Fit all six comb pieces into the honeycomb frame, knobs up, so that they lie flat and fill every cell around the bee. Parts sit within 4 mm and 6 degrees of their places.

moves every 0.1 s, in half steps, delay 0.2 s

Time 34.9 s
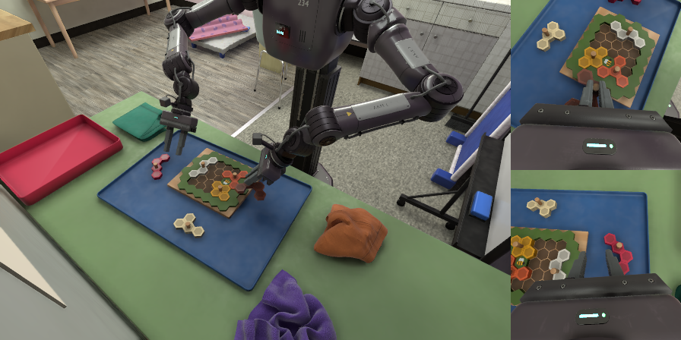C546 R428659421476575438407500536036e427597538 L492657391438578506510500599011e608590399

R468512508500496500500 L451500541500452500500e444530495
R485506504 L452498539498450501500e429536499
R495502504 L455498543498450501500
L458498540500452500500
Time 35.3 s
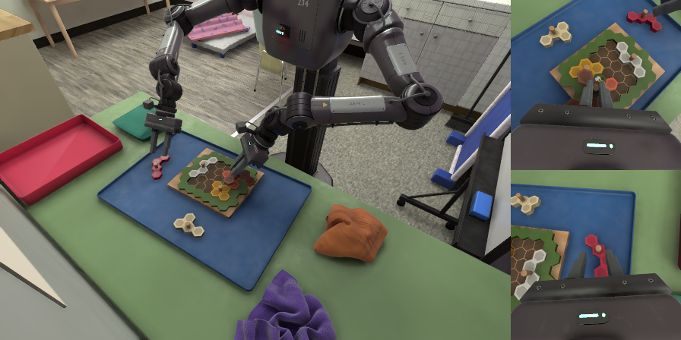C546 R417662423479575438405500532036e426595542 L481657400440578484473499596011e600596398

L461500535500456500500
L466500531499462498500
L475504523499472498500
L484508518500480500500
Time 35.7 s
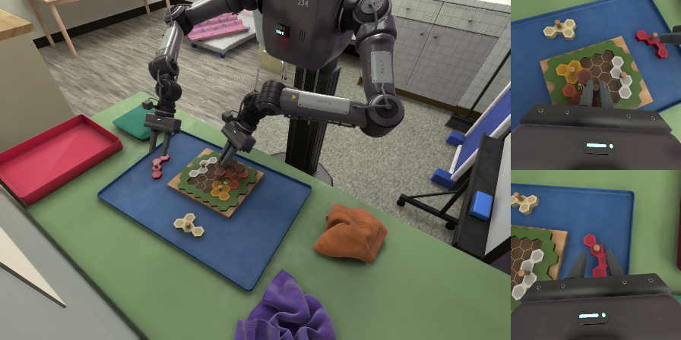C546 R416663423479575438405500532036e426595542 L471657408449578464442499581011e581605401

L495514509
L500516503498496501500
L503516500
L503514500
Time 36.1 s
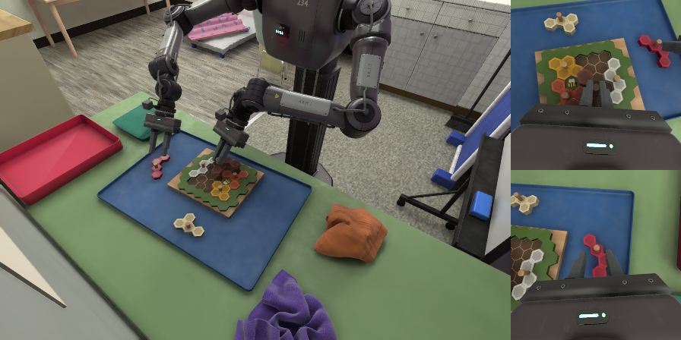C546 R416663423479575438405500532036e426595542 L468660411454578458432500573011e571611406

L503512500
L503508500
hold
L501500502
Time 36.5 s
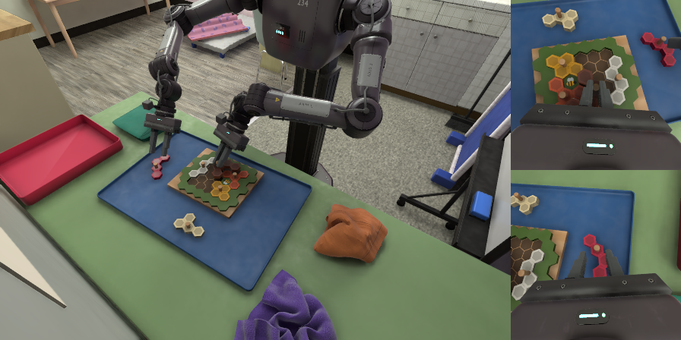C546 R416663423479575438405500532036e426595542 L468663411454578457432500573011e571610405

L501500502
hold
hold
hold
